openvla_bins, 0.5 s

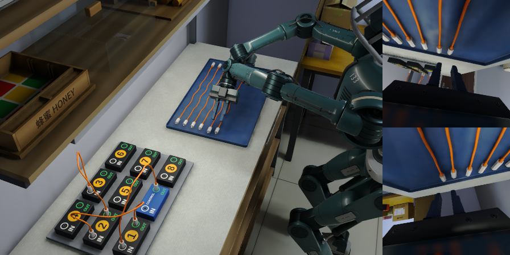R 260 -306 1880, 29 4 96, -93 -24 29, 24. L 104 -38 1572, -28 95 -10, 93 25 -29, 24. Base. Camera 1882, 0 -76 -65

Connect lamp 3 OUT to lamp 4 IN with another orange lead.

131 127 133 129 129 127 55 128 133 127 126 129 128 55 128 128 128
